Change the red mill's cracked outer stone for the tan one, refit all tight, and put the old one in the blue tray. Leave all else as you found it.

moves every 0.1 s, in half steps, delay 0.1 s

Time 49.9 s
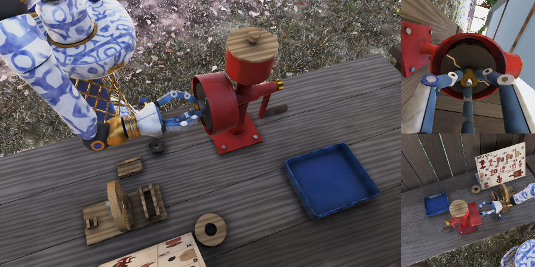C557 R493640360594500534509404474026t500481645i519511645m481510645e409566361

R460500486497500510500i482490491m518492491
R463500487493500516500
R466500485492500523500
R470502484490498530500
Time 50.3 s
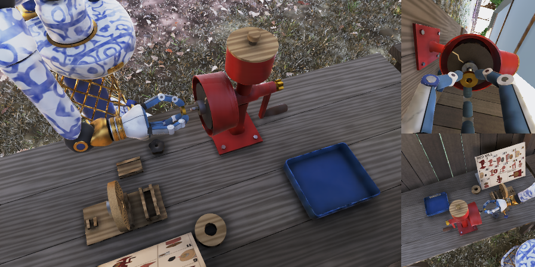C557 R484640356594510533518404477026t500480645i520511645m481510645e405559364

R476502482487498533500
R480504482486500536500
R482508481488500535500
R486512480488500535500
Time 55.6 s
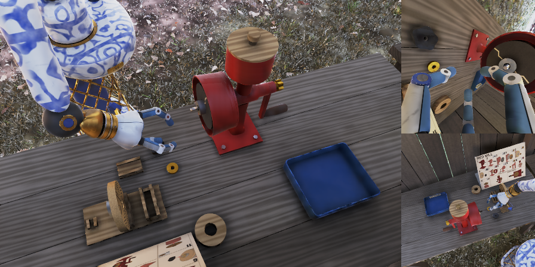C557 R476648346576559527562422494053t500465647i530517647m470517647e411545374

R509482522514498464500
R512484521512498465500
R515488522511500463500
R519490521513500463500
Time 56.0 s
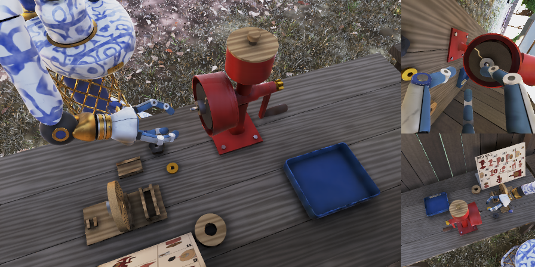C557 R478643351588534532540409487053t500465647i530517647m470517647e405553368

R523492521514500464500
R530494523511500468500
R537494524509500473500
R542496520508500482500e516534487
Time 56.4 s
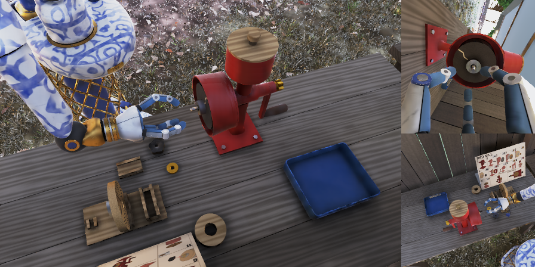C557 R485641356594508534516404478053t500465647i530517647m470517647e403563362

R541498518505500490500e524522495
R539498517
R533500513501500497500
R528500511
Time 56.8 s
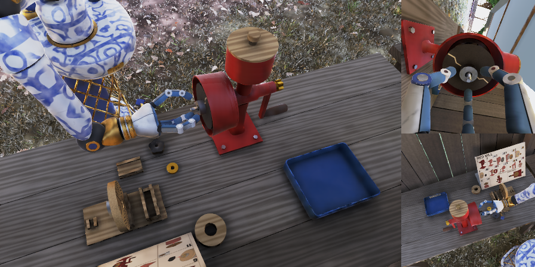C557 R493640360594500534509404475053t500465647i530517647m470517647e408567361

R523500508t500503500i497498500m503498500
R515500505t500505500i496497500m505497500
R508500503t500505500i496497500
Rt500505500i495498500m505497500
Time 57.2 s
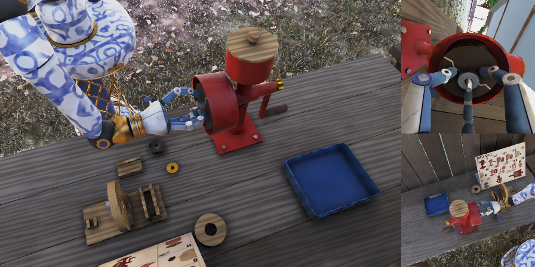C557 R497640361594500534509404475049t500468647i528516647m472516647e409567361

R503500503501500502500t500505500i495498500m505497500
Rt500505500i495498500m505497500
Rt500505500i496498500m505497500
Rt500500499i495497500m501500500
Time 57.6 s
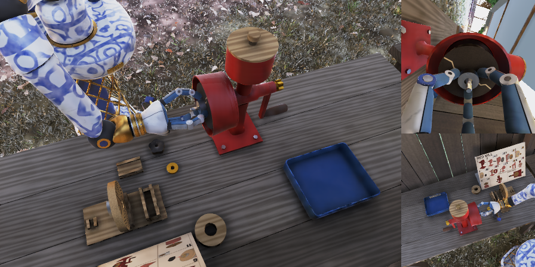C557 R497640361594500534509404475038t500474647i524514647m477513647e409567361

Rt500502499i498499499m502499499
Rt500513494i484491492m517490492
Rt500525489i472484483m530483482
R503498501t500530484i465480476m536479475
R497498499
R490498497
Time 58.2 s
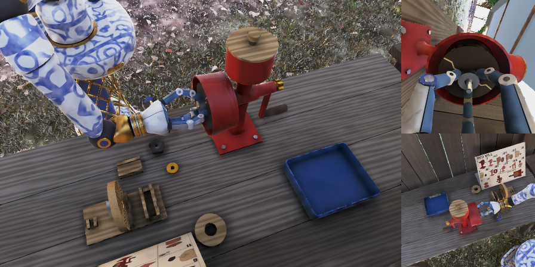C557 R497640362594500534509404474033t500477646i522513646m478512646e409567361

R478498493
R468500489502500499500
R458500486
R456498485
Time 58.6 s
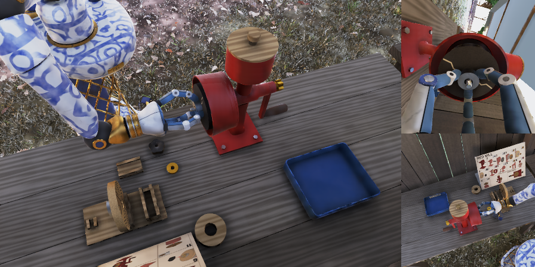C557 R493640360594500534509404474033t500477646i522512646m479513646e406567361

R455498483501500502500
R457498483501504504500
R464496484504508509500
R470496484507512517500
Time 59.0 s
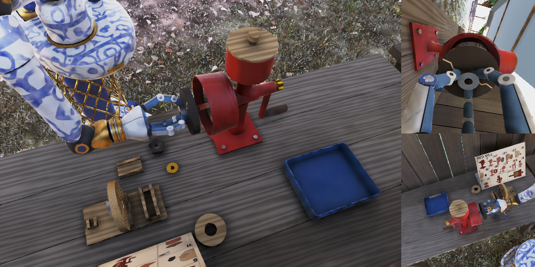C557 R485640357595502532511404473032t500476646i522512646m479512646e402565361

R476494482509514522500
R481494479512518525500
R487494477513520527500
R490496474511522528500
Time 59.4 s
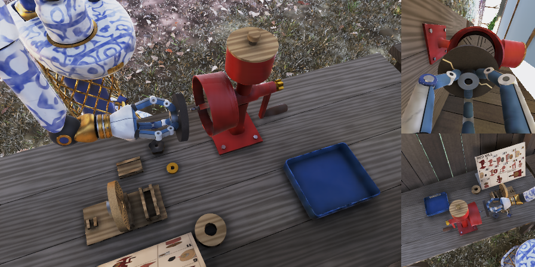C557 R479641351596518521524410464032t500476646i522512646m479512646e401553367

R495496472511522528500
R499496470512520530500
R503496469512520530500
R507494467511522528500
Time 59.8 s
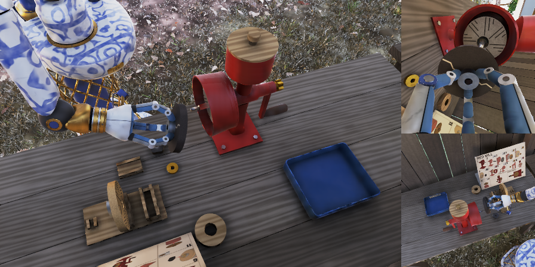C557 R478641345592538508537421452032t500476646i522512646m479512646e404544374

R510494464511522528500
R513496461511522528500i466483477m533479476
R517498461512520530500
R520498458512520530500
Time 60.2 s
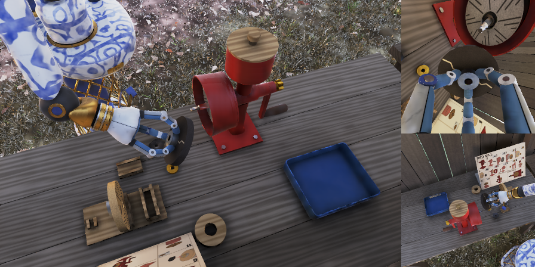C557 R480641337583555499544433440032t500476646i522512646m479512646e408539379

R526496456511522528500
R531496454511522528500
R534496450511522528500
R536498449511522528500
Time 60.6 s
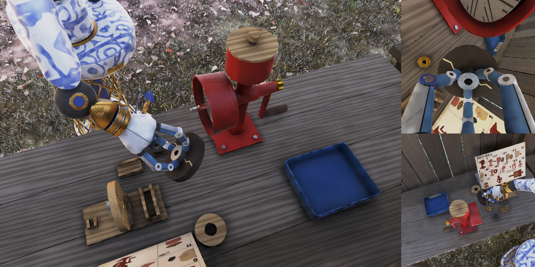C557 R486642326566575493547451427032t500476646i521512646m479512646e422539384

R536498454510520526500
R532498462508518521500
R521498472504514516500
R513496484502508510500
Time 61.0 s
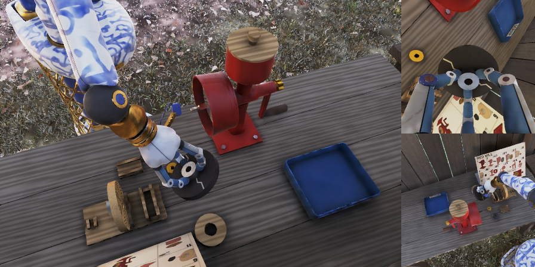C557 R493643317550586491544465417032t500477646i521513646m479512646e435546386

R506494493
hold
hold
hold
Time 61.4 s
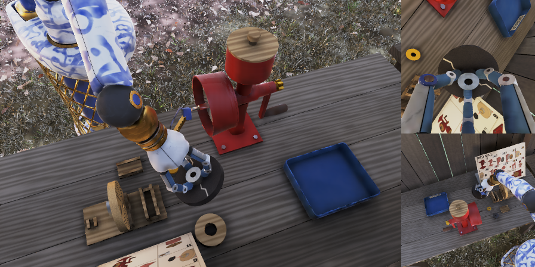C557 R494643315547588490543467416032t500477646i521513646m479512646e436547386

hold
R498496501
R498494501
R496492501
hold
Ri467481478
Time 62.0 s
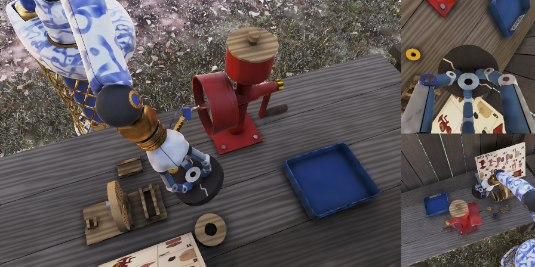C557 R494643315547588490543467416032t500477646i521513646m479512646e436547386

hold
hold
B501502500
B506507500
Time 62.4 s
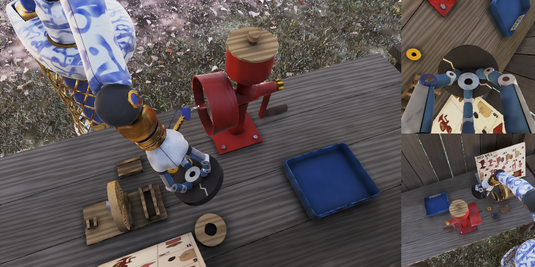C557 R494643315547588490543467416033t500476646i522512646m479512646e436547386

R500496500 B512513500
B518521500
B524528500
B529533500
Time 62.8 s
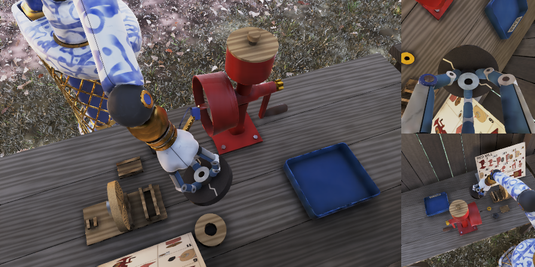C557 R501643315547588490543467416032t500476646i522512646m479512646e443547386

B533538500
B536542500
B538545500
B540547501
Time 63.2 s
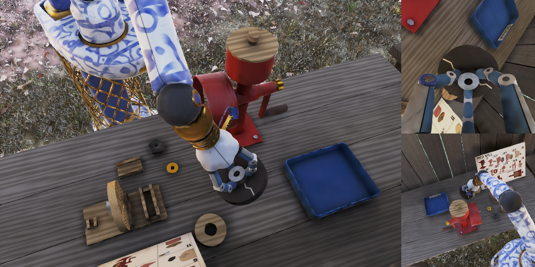C557 R523643316547588490543467416032t500476646i522512646m479512646e465547386

B541548500
B541547500
B540545500
B537543500
